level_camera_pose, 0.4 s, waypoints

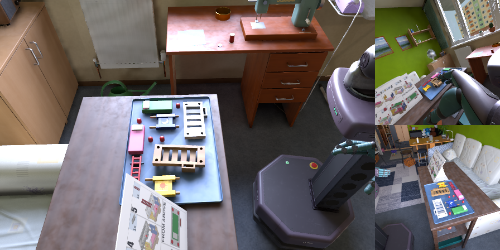R 429 622 355, -86 37 -36, -46 -22 86, 96, tips 15 -12 123, 21 106 124, 4 106 125, -13 107 122, -28 104 102. Base. Camera 872, -1 77 63, 100 1 0
R607655339414537464454478586096t500500500i500500500m500500500r500500500l500500500 B500500500

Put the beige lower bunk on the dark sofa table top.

R606656339415537464454478586096 B585494542
